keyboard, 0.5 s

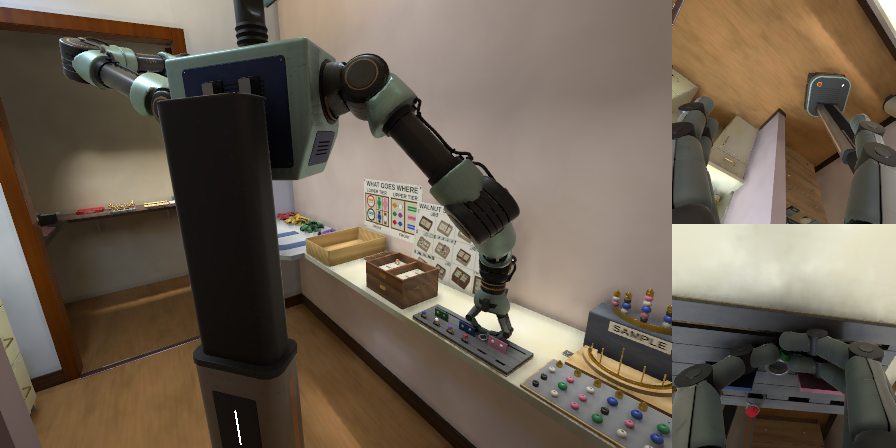R 400 556 759, 0 100 0, 67 0 -74, 3, tips 0 -13 129, 12 4 129, -12 10 130. L -524 -43 1198, 0 100 0, 95 0 -31, 126, tips 0 75 145, 12 -74 147, -12 -74 147. Base. Camera 569, -1 26 97, 100 5 0

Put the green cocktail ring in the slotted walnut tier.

R> a1 r8 s1 x3
